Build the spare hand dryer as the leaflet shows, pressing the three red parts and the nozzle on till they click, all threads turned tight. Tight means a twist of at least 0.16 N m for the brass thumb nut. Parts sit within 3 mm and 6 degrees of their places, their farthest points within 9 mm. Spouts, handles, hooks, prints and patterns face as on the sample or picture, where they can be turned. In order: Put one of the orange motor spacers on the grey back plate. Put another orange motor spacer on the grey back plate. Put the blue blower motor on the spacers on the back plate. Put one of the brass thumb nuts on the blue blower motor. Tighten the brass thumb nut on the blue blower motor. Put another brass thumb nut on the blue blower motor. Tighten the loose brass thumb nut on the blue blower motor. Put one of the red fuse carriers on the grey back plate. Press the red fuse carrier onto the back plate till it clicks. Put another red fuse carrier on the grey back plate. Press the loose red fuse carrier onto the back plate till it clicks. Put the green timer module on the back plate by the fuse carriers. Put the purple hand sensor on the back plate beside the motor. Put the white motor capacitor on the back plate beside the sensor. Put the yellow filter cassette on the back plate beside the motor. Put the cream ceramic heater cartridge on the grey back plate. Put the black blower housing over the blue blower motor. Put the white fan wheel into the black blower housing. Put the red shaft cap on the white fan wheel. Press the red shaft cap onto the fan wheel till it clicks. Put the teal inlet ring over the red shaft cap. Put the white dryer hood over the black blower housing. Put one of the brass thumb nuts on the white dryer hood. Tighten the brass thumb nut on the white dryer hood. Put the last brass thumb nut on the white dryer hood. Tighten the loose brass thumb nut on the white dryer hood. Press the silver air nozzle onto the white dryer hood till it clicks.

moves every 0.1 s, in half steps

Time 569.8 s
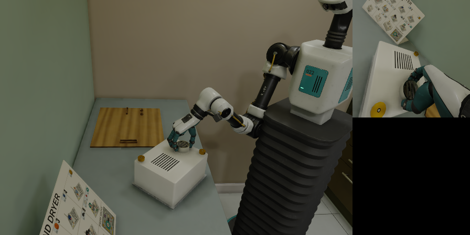C529 R517660475499600501407499464051t516510624i524576625m505576623r490543556l478542551e598655516

R508462503t499493499i500512500m500512501r500500503l500499501
R517444508t499495500i500510500m501512501r500499504l501498505
R529442515t499499501i500506501m501506502r501496505l500498504
R540450522m501501501r500498505l501498506
R548462527t500503500r500501504
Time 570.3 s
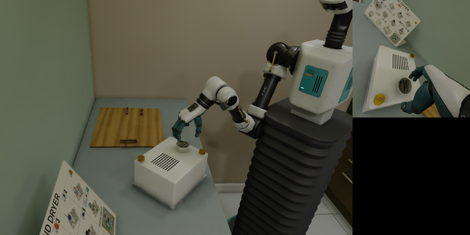C529 R522649478498600501407499464065t515506624i524586626m506586625r490540562l478539557e597653513

R550472529t500502500r500501503l501500504
R544480526r500500502l500500502
R534486519r500499502
R527490515
R515494507
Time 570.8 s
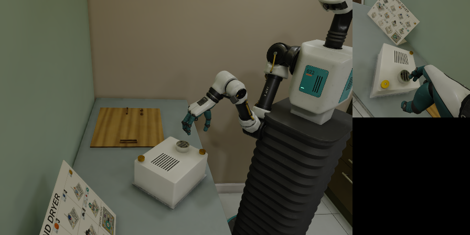C529 R531645484498600501407499464063t515508624i524586626m506586625r490541566l478539559e602655513

hold
hold
hold
hold
hold
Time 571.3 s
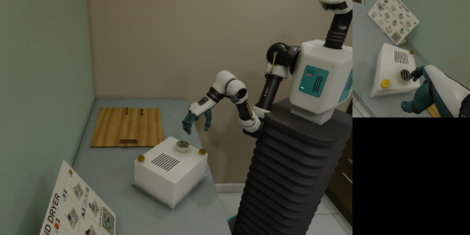C529 R531645484499600501407499464063t515508624i524586626m506586625r490541566l478539559e603655513

hold
hold
hold
hold
hold
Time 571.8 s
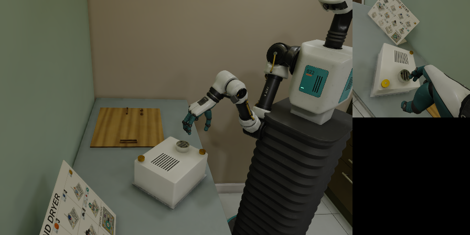C529 R531645484499600501407499464063t515508624i524586626m506586625r490541566l478539559e603655513

done
